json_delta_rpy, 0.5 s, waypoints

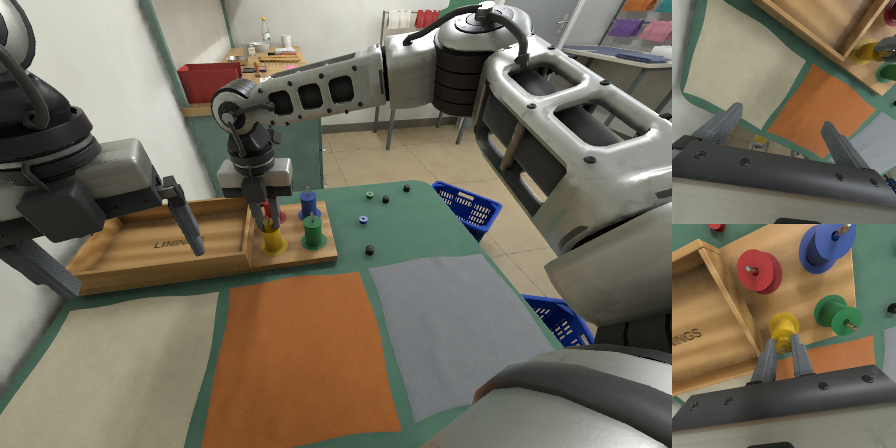R 497 -95 87, 0 0 -100, -42 -91 0, 20. L 370 70 195, 0 0 -100, 0 -100 0, 110. Base. Head -28 42. Camera 114 -39 409, 66 -35 -67, -47 -88 0

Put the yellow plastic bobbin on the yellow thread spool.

{"right": {"position": {"x": 0.1, "y": -0.1, "z": 0.1}, "grip": 0.29}, "head": {"pan": 0.2, "tilt": 0.1}}
